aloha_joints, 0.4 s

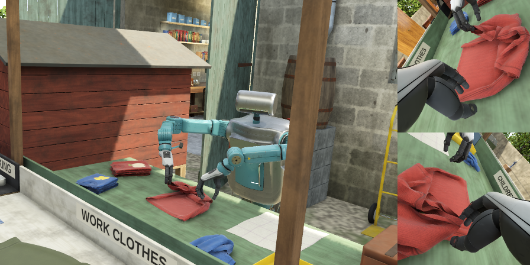R joints 109 36 -94 82 100 -53 -10, 634 -116 86, -1 0 -100, 58 81 0, 35, tips 15 22 124, 21 72 125, 4 72 126. L joints 119 40 -109 84 113 -46 -18, 628 156 86, -1 0 -100, -58 82 1, 34, tips 15 -22 124, 22 -72 126, 4 -72 125. Torso joints 169. Base. Camera 1849 1305 718, -69 -70 -20, -72 69 6
[2.080, 0.695, -1.900, 1.471, 1.971, -0.806, -0.317, 0.36, 0.015, -0.022, 0.124, 0.022, -0.072, 0.126, 0.004, -0.072, 0.125, 1.911, 0.621, -1.638, 1.437, 1.748, -0.922, -0.175, 0.36, 0.015, 0.022, 0.124, 0.021, 0.072, 0.125, 0.004, 0.072, 0.126, 0.169, 0.000, 0.000, 0.000]

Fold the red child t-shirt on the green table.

[2.090, 0.680, -1.913, 1.424, 2.013, -0.811, -0.371, 0.36, 0.015, -0.022, 0.124, 0.021, -0.072, 0.126, 0.004, -0.072, 0.125, 1.930, 0.605, -1.657, 1.394, 1.775, -0.916, -0.213, 0.36, 0.015, 0.022, 0.124, 0.021, 0.072, 0.125, 0.004, 0.072, 0.126, 0.167, 0.000, 0.000, 0.000]
